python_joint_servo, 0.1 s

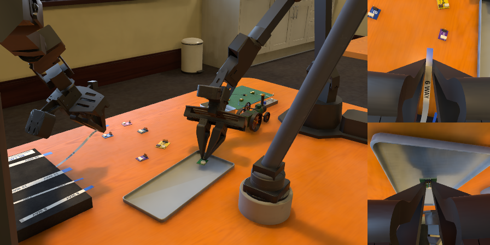R joints 61 11 128 77 26 -108, 184 -60 772, -13 66 -74, -98 -20 -1, 7. L joints 41 17 97 32 52 117, 362 93 841, -6 -50 -86, -100 -2 8, 6. Camera -223 553 1182, 55 -72 -41, -79 -61 1
right.servo_j([1.071, 0.200, 2.228, 1.349, 0.458, -1.891])
right.gripper.move(0.007)
left.servo_j([0.719, 0.292, 1.694, 0.553, 0.915, 2.042])
left.gripper.move(0.006)

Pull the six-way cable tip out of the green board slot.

right.servo_j([1.071, 0.215, 2.232, 1.392, 0.455, -1.931])
right.gripper.move(0.002)
left.gripper.move(0.001)
